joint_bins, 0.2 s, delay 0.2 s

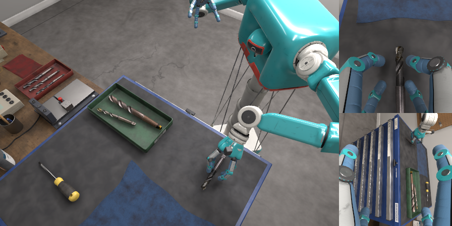R joints 49 32 -6 126 96 -88 63, 352 -78 212, 2 88 -47, 94 14 31, 126, tips 0 -73 123, 72 0 123, 0 72 123, -72 0 123. L joints 33 99 -40 125 -133 75 50, 433 542 49, 51 50 -70, 85 -15 51, 45, tips 0 29 123, 29 0 123, 0 -29 123, -29 0 123. Torso joints 601. Camera 624 779 773, -8 -56 -82, -99 14 0

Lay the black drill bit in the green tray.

128 128 128 128 128 128 128 255 128 128 128 128 128 128 128 128 128 128 128 128 128 124 127 128 125 131 129 91 128 128 128 128 128 128 128 128 128 128 128 128 128
